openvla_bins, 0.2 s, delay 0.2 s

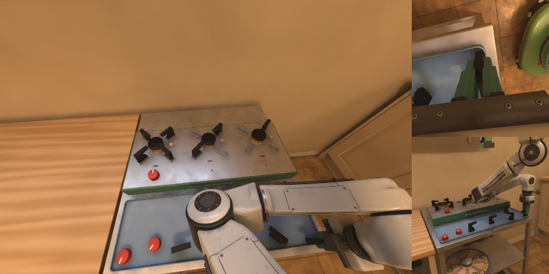R 337 303 401, 0 59 81, 7 80 -59, 14. Base. Head 10 54. Camera 1328, 0 -59 -81

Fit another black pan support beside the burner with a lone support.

125 109 123 128 131 132 0 128 128 128 128 128
